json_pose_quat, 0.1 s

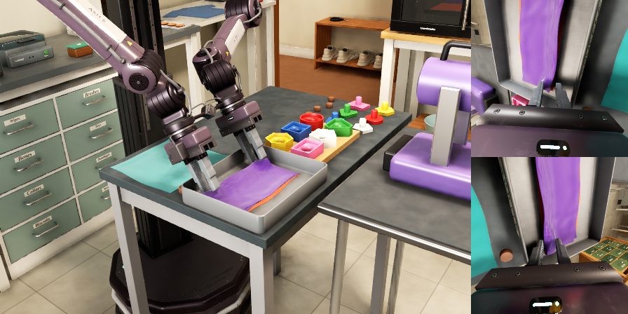R 523 -180 38, 48 13 -87, 84 22 50, 24. L 480 -13 39, 48 13 -87, -84 -22 -50, 24. Base. Camera 1307 -673 570, -72 52 -45, 60 80 -5
{"right": {"position": [0.523, -0.180, 0.038], "rotation": [0.155, 0.590, 0.765, 0.205], "gripper": 0.024}, "left": {"position": [0.480, -0.013, 0.039], "rotation": [0.205, -0.765, 0.590, -0.156], "gripper": 0.024}, "base": [0.000, 0.000, 0.000]}

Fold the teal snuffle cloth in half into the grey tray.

{"right": {"position": [0.520, -0.182, 0.046], "rotation": [0.154, 0.590, 0.767, 0.198], "gripper": 0.027}, "left": {"position": [0.476, -0.014, 0.046], "rotation": [0.197, -0.767, 0.591, -0.155], "gripper": 0.027}}
